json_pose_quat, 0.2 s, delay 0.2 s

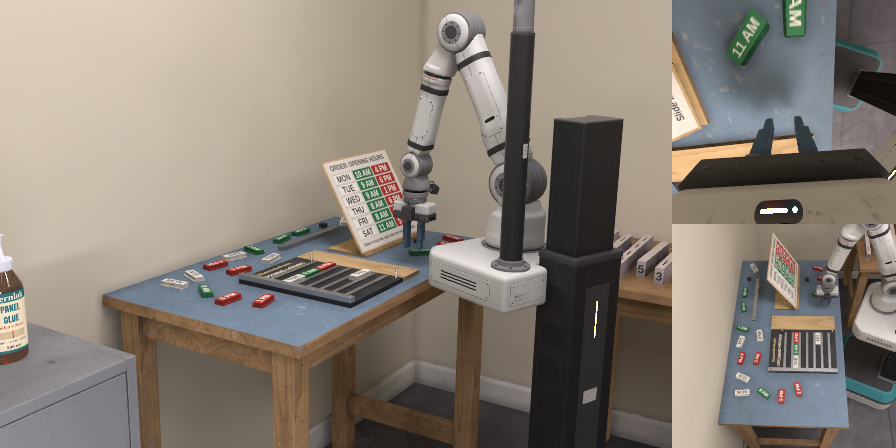R 354 87 62, 1 1 -100, -94 -34 -1, 29. Base. Camera -1411 1519 669, 81 -54 -24, -55 -83 0
{"arm": {"position": [0.354, 0.087, 0.062], "rotation": [0.005, -0.819, 0.573, 0.000], "gripper": 0.029}, "base": [0.000, 0.000, 0.000]}

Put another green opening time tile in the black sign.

{"arm": {"position": [0.377, -0.029, 0.061], "rotation": [0.000, -0.811, 0.586, -0.002]}}
